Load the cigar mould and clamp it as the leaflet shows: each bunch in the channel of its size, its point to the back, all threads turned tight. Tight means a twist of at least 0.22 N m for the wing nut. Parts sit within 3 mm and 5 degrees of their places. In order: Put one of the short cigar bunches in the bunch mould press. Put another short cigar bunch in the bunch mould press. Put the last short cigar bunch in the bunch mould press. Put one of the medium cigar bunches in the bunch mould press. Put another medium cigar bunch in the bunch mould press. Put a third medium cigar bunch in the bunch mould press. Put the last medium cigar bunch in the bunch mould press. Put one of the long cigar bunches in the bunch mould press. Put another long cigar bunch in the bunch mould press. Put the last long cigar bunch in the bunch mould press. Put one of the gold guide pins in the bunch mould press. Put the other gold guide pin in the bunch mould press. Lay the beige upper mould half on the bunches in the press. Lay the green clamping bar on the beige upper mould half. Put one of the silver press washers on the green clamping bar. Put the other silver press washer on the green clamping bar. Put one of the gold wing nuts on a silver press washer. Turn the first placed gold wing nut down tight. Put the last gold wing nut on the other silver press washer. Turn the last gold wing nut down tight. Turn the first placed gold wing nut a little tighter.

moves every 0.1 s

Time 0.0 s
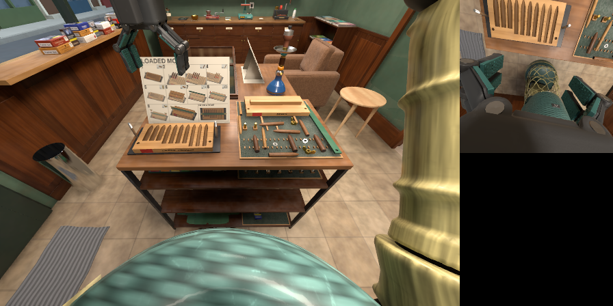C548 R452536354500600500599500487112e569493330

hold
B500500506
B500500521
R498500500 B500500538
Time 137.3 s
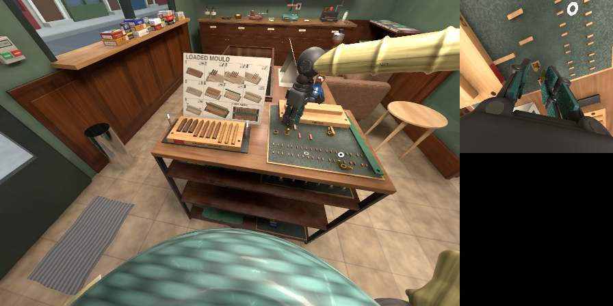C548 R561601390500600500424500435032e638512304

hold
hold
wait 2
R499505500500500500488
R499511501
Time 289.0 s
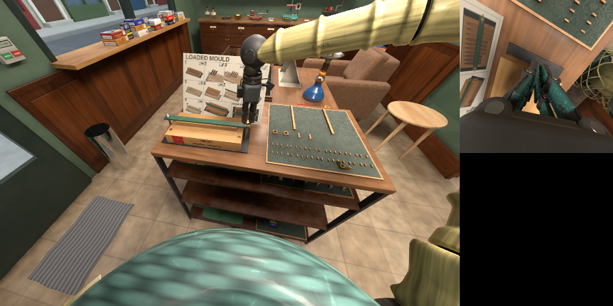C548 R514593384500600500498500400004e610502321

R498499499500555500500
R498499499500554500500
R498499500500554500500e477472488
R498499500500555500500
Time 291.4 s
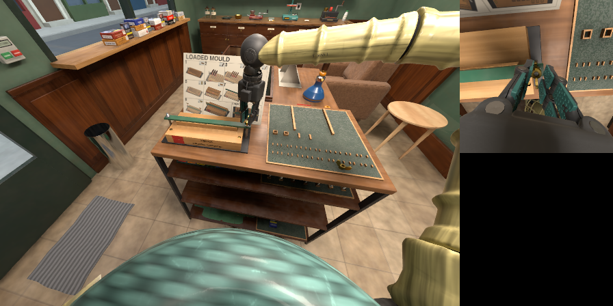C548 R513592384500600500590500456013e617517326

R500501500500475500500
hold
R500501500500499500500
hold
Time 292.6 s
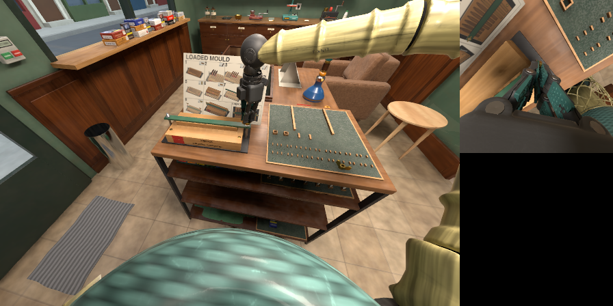C548 R513592384500600500540500408004e614510324

R500501500500554500500
R500501499500555500500
R500501499500555500500
R500501499500554500500
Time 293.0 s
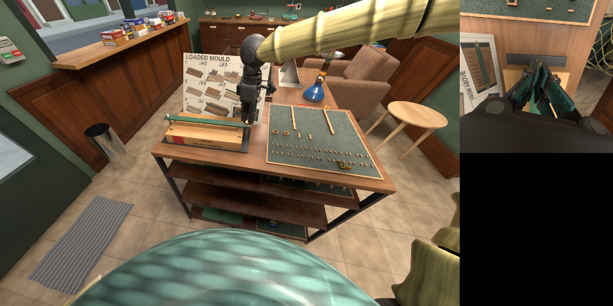C548 R513592384500600500450500414004e608499319

R499501499500555500500e480473488
R499501499500555500500
R499501499500554500500
R499501498500554500540e473472486
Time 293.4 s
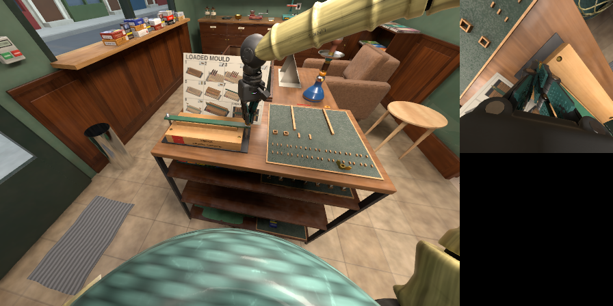C548 R514592384500600499402499479005e599488314

R499501498500554500540
R499500499500552499540
R499499500500518499536
R500499501501473500500
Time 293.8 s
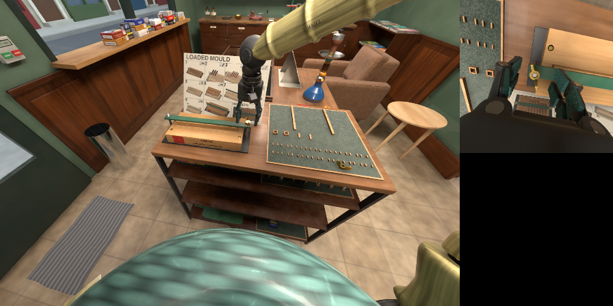C548 R513593384500600499404500529062e590479310

R502500501500450500500e528523512
R502500500500446500500
R498499500500446500500
R499500500500446500500
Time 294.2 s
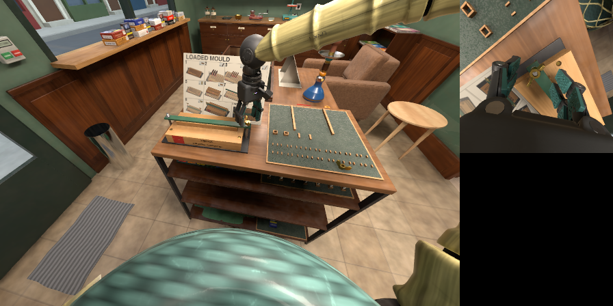C548 R513592384500600500418500443068e601490316

R501501501500446500500
R500501500500445500500
R499500500500446500500
R499500500499446500500
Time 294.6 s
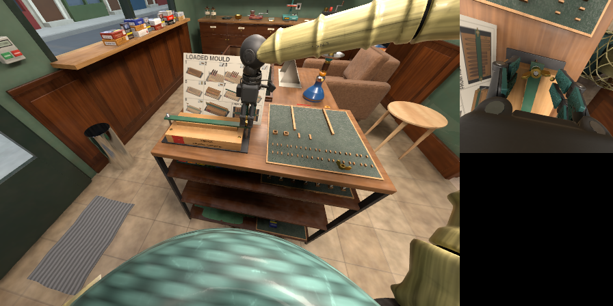C548 R513593384500600500487500401068e610502321

R501500500499446500500
R500501500500446500460
R500500500500447500460
R499500500500448500460
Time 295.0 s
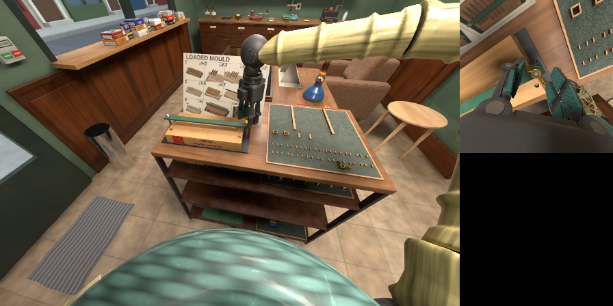C548 R513592384500600500564500423048e615512325

R500500500500448500460
R500501500500448500490
R499501499500476500489
R499500500500519500500
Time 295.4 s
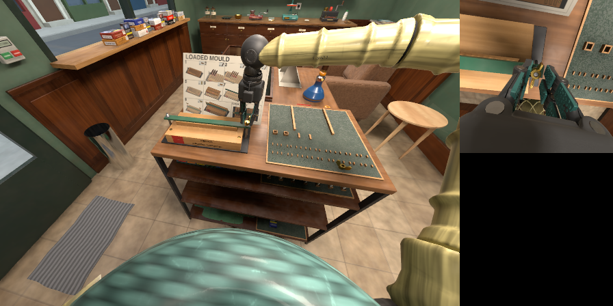C548 R513593384499600500594501466025e618519327

R499499499500545500500
R499499499500552500500
R499499499500552500500e489476492
R499499499500553500500
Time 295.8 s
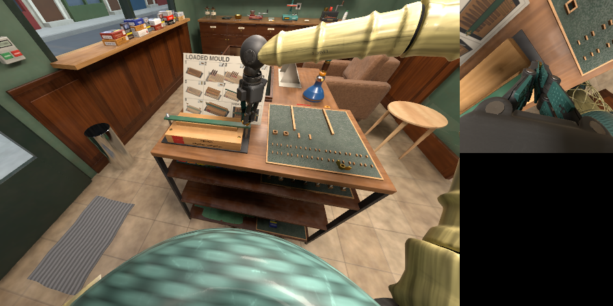C548 R513593384500600500538500408004e614511324

R499499499500554500500
R499499499500555500500
R499499499500555500500
R499500499500554500500
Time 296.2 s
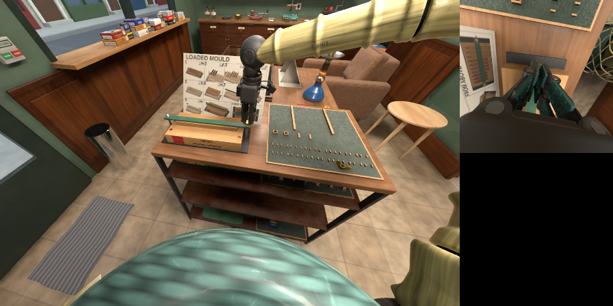C548 R514593384500600500457500410004e609501320

R499500499500555500500e481473488
R499500499500555500500
R499500499500555500500
R498500499500554500500e474472487
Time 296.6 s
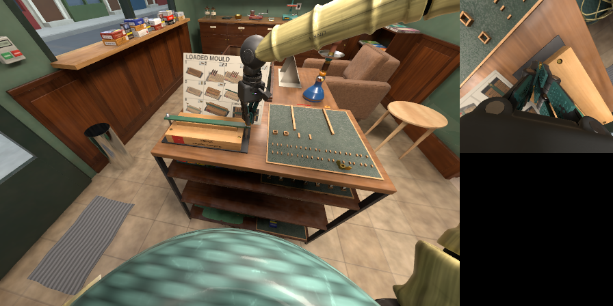C548 R514593384500600499404500472004e600490315

R498500499500554500540
R498500499500554499540
R499500499500533499540
R500499500501491500540
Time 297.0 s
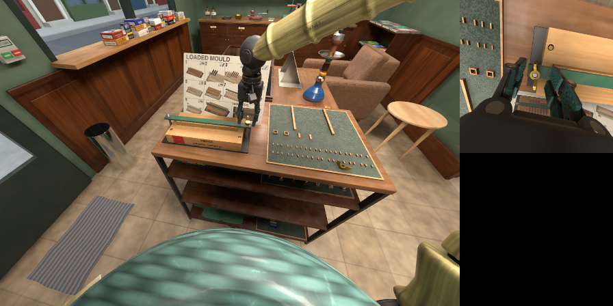C548 R514593384500600500404500528052e590480311

R501500501500458500522
R502500501500446500500e527525513
R500500501500445500500
R499499499500446500500
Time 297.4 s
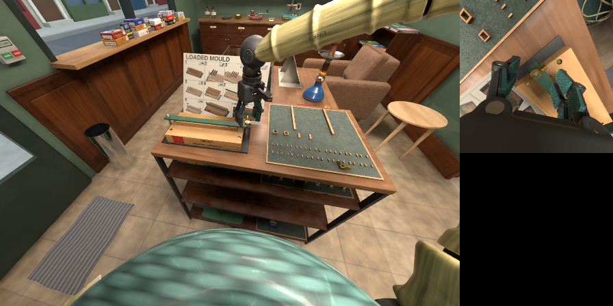C548 R513593384500600500414500450068e601490316

R500500500500446500500
R501501501500446500500
R500500500499446500500
R499500499499446500500
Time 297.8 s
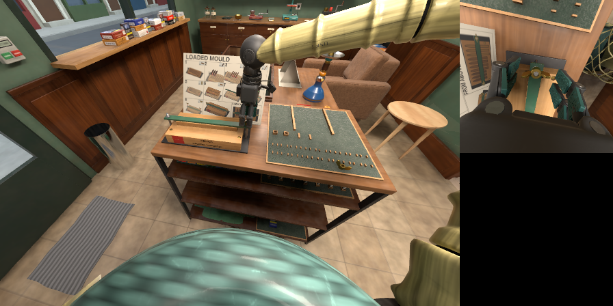C548 R513593384500600500469500405068e609501321

R500500500500446500500
R500501500500446500500
R500500500500446500460
R499500500500447500460
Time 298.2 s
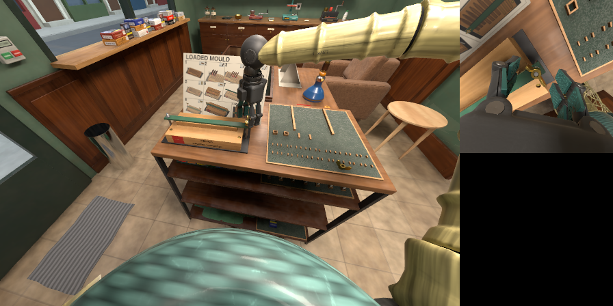C548 R514593384500600500549500413068e615512324

R499500500500448500460
R500500500500449500460
R500500500500455500490
R500501500500475500486
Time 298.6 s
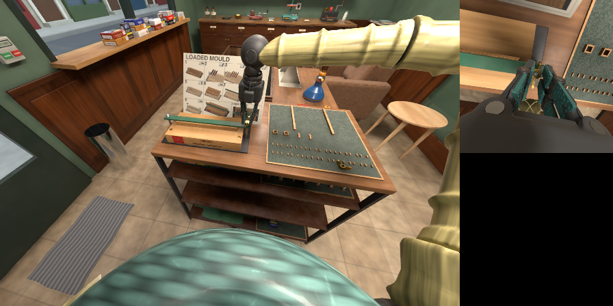C548 R513593384499600500596500470018e618520327

R499500500500492499500
R499500500
R500499499500501500500
hold
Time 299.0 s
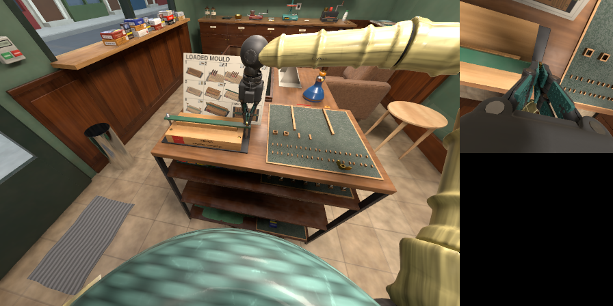C548 R513593384500600500597500477004e618521327

hold
R500499499500522500500
R500499499500544500500
R500500499500552500500
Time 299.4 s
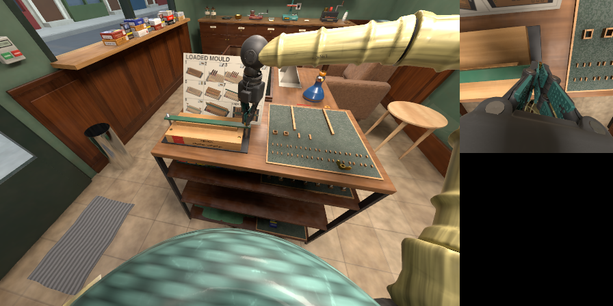C548 R513593384500600500579500439004e617517326

R500500499500553500500
R499500499500553500500
R499500499500552500500
R499500499500553500500
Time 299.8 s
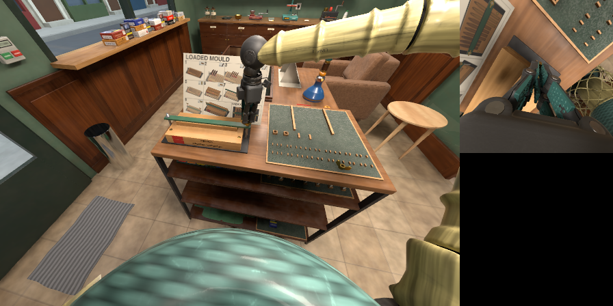C548 R513593384500600500522500402004e613509323

R499500499500554500500e485474490
R499500499500555500500
R499500499500555500500
R499500499500555500500
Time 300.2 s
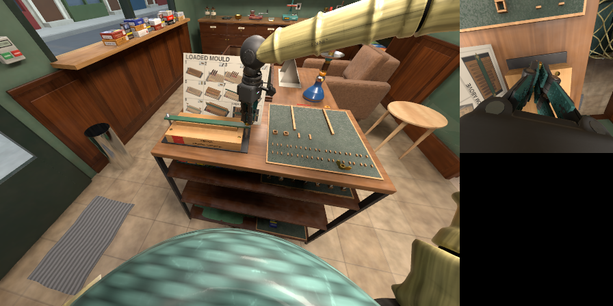C548 R514593384500600500443500418004e607498319

R499500499500555500500
R499500499500554500500e476472487
R499500499500555500540
R498500499500555500540
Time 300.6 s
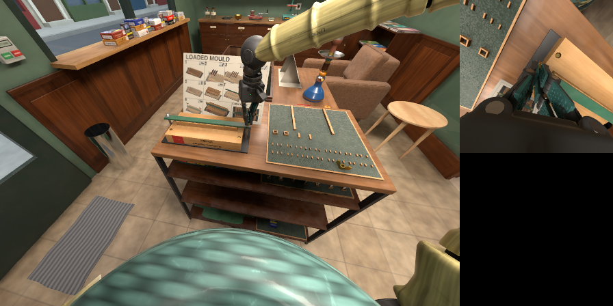C548 R514593384499600500401499487005e597486314

R498500499500553499540
R500499500500522499540
R500499500500477500523
R502501501500452500500
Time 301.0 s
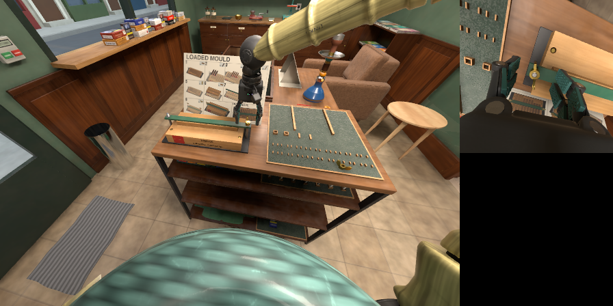C548 R513593384500600499400500504068e594483312

R502501501500446500500e526525512
R499499500500445500500
R498499499500445500500
R501500501500446500500
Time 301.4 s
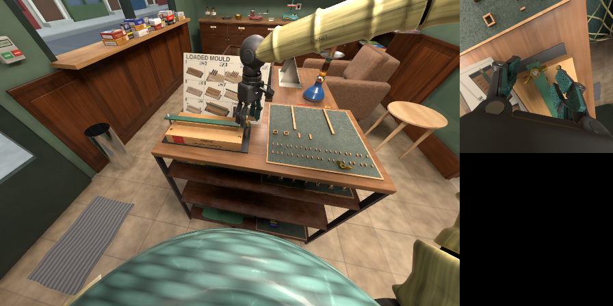C548 R513593384500600500423500436068e605494318

R501501501500446500500
R499500500500446500500
R499500499499446500500
R500500500499447500500
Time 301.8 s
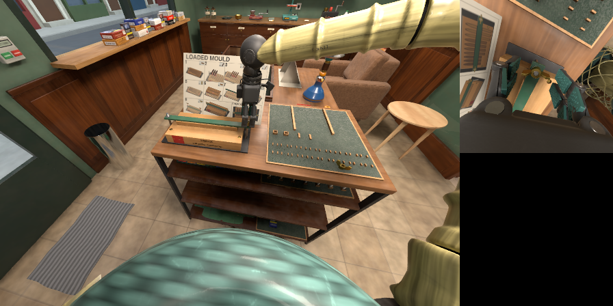C548 R513593384500600500495500400068e612506322

R501501500500448500460
R500501500500448500460
R499500500500448500460
R499500499500448500490
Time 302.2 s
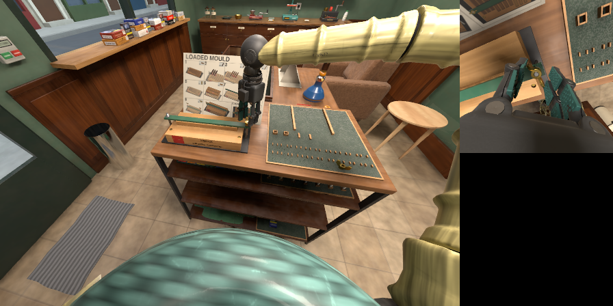C548 R513593384500600500575500434027e616515326

R500500499500448500490
R500501500500468500472
R499501501500510500500
R499500500500533500500
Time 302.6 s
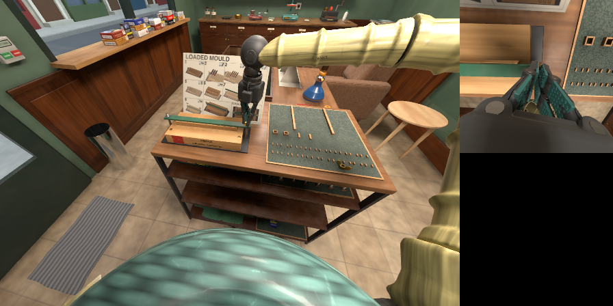C548 R513593384500600500587500450004e618519327

R500499499500522500500
R500499499500507500500
hold
hold
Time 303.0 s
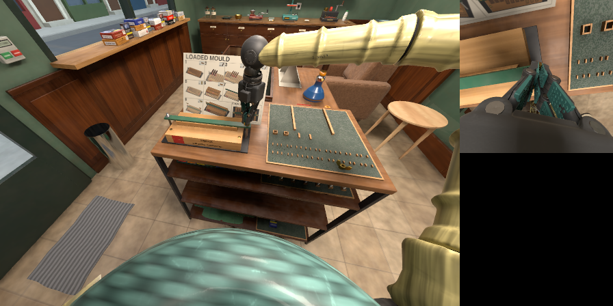C548 R514593384500600500580500440004e617517326

R499500499500520500500
R499500499500541500500
R499500499500547500500
R499500499500548500500
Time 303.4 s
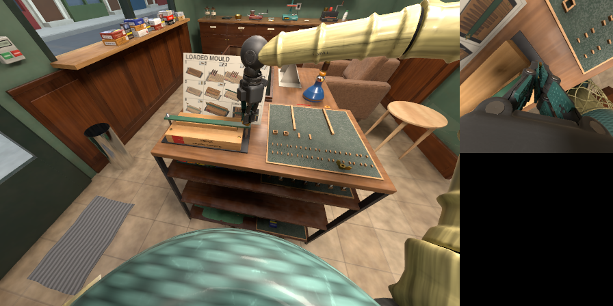C548 R514593384500600500535500406004e615512324

R499500499500548500500
R499500499500548501500
R499500499500548501500
R499500499500548501500
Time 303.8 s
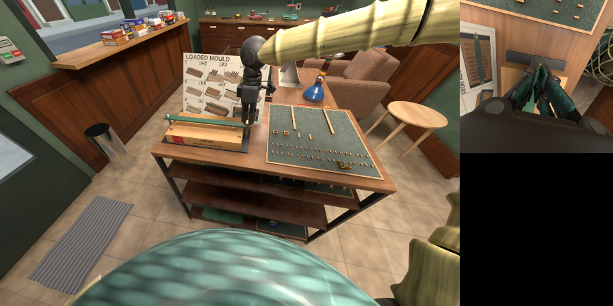C548 R514593384500600500463500407004e611503321

R499500499500548501500
R498500499500548501500e484476490
R498500499500547501500
R498500499501548500500
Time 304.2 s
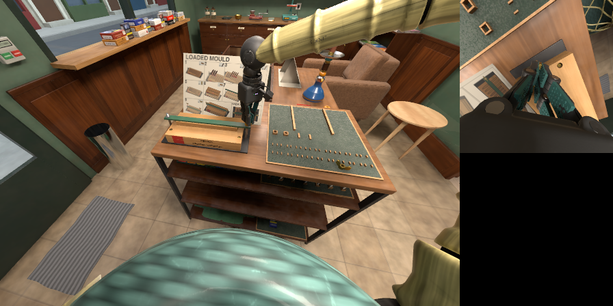C548 R514593384500600500410499456004e604494317

R499500499501548500500
R499500499500547500500
R499500499500548500500
R499500499500545500500e473476487
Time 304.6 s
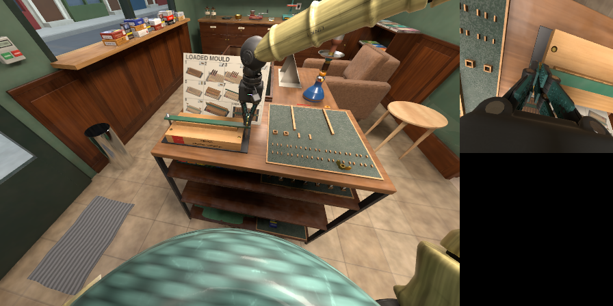C548 R514593384499600500404499527004e595484313

R499500499500527500500
R499500499500509500500
hold
hold
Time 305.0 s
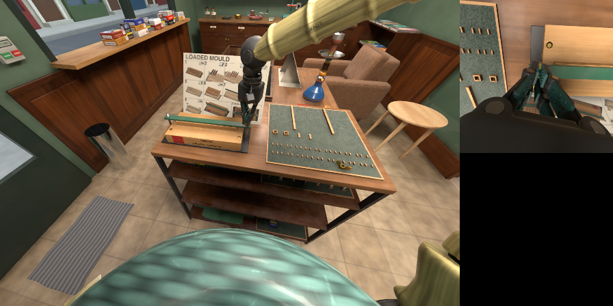C548 R514593384499600500409499542004e590480310

R499500499500500500524
hold
hold
hold
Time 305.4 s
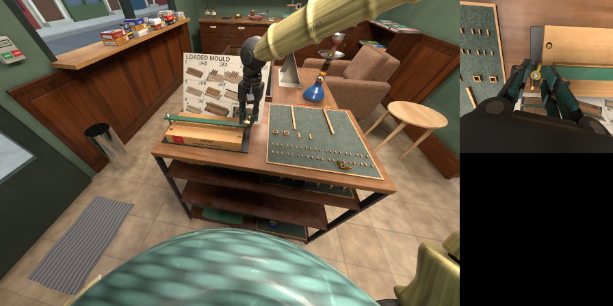C548 R514593384499600500409499542030e590480310

hold
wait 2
R500497500
R501493499500499500500
R508487496500497500500
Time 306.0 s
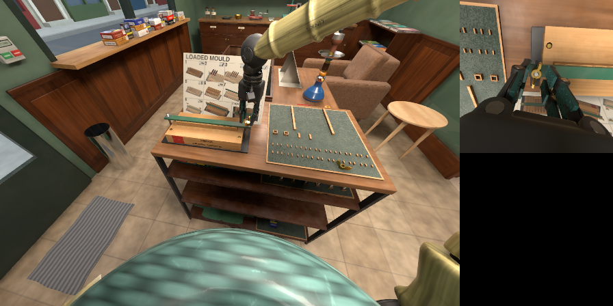C548 R514591383499600500409499541030e591480310

R517484492500494499500
R531487486500488500500
R543493480500484500510
R554498476500481500500
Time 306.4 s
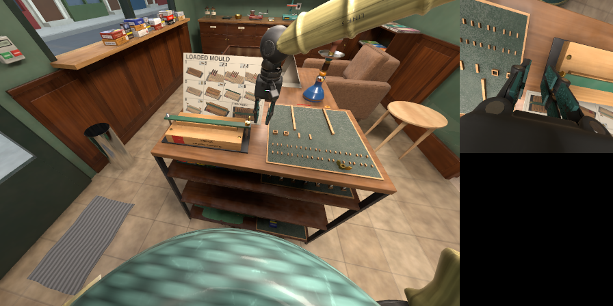C548 R529587376499600500402499522036e605480301

R559501473500478499500
R561505472500477499500
R561508472499477499500
R561512472499478499500
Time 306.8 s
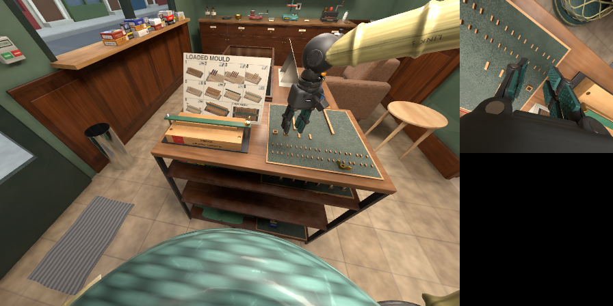C548 R556589364499600500401499487040e632489285

R561516472499478499500
R561519472499477499500
R561520472500477498500
R560519473500478498500
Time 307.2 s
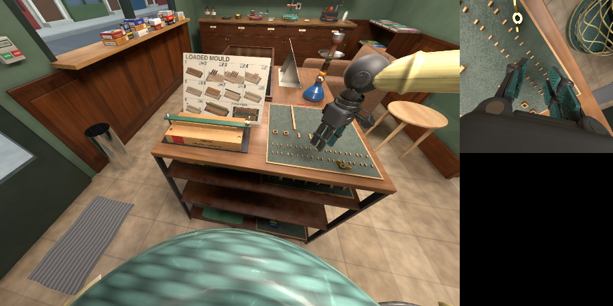C548 R579596353499600501409500458040e655507265

R557517473499479499500
R548513477499483499500
R537509483499487498500
R522505490499491498500
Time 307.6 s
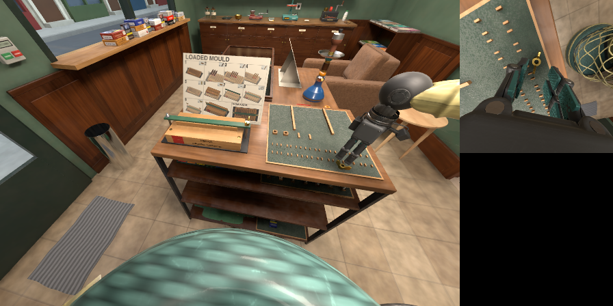C548 R601603343499600501425500434040e670526247

R510502496
hold
R500500500500500499500
hold
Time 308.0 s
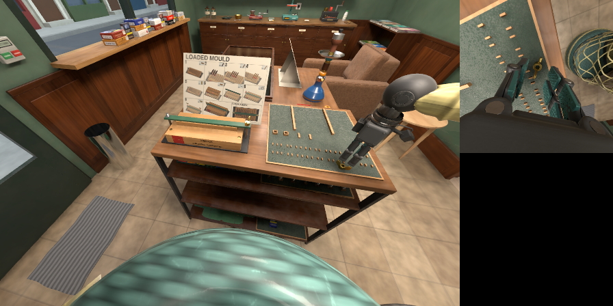C548 R603603342500600501426500433040e671529244

hold
hold
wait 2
R499504499500500500478
R499510499499501500500
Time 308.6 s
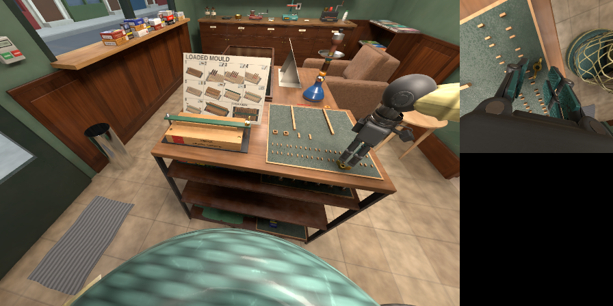C548 R603604342500600501426501433040e671529244

R499517499
R498521499500501501500
R499517499
R500509499
